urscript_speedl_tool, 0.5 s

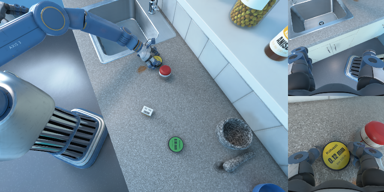R 53 648 497, 77 62 -15, -9 -12 -99, 57, tips 0 -41 116, 15 33 117, -15 43 118. L -632 480 614, 74 67 5, 7 0 -100, 115, tips 0 72 116, 15 -71 117, -15 -71 117. Camera 674, -2 92 38, 100 3 0

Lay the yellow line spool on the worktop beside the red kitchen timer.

speedl(in_tool([-0.001, -0.002, 0.001, 0.00, 0.00, 0.00]), a=5) # right
rq_move(101) # right
set_thumb([0.000, -0.021, 0.001]) # right
set_index([0.000, 0.016, 0.000]) # right
set_middle([-0.004, 0.026, 0.001]) # right
speedl(in_tool([0.000, 0.000, 0.000, 0.00, 0.00, 0.00]), a=5) # left
rq_move(0) # left
set_thumb([0.000, 0.000, 0.000]) # left
set_index([0.000, 0.000, 0.000]) # left
set_middle([0.000, 0.000, 0.000]) # left
